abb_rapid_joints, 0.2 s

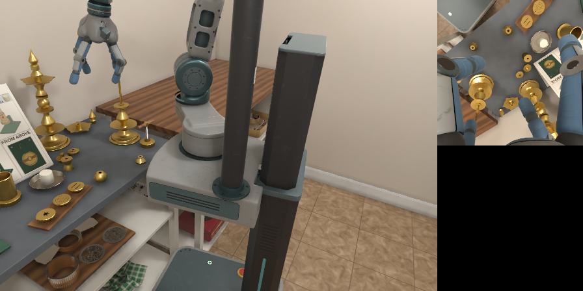R joints 54 -81 -19 117 5 73 22, 412 -16 305, 16 5 -99, 99 0 16, 74, tips 0 -60 157, 98 0 156, 0 32 157, -97 0 156. Torso joints 594. Base. Camera -184 729 579, 24 -84 -49, -95 -30 6
MoveAbsJ [53.6,-81.5,-19.3,116.9,5.4,72.6,22.2], vmax, fine, tool0;
g_MoveTo 73.7;
Set_thumb [0.0,-60.4,157.2];
Set_index [97.8,0.0,156.0];
Set_middle [0.0,32.3,157.3];
Set_ring [-97.4,0.0,155.5];
Set_torso [594.0];
Set_base [0.0,0.0,0.0];

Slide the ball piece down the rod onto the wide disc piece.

MoveAbsJ [50.4,-82.1,-13.5,120.7,2.3,67.8,14.8], vmax, fine, tool0;
g_MoveTo 73.4;
Set_thumb [0.0,-61.0,157.2];
Set_index [97.6,0.0,156.1];
Set_middle [0.0,32.4,157.3];
Set_ring [-97.1,0.0,155.7];
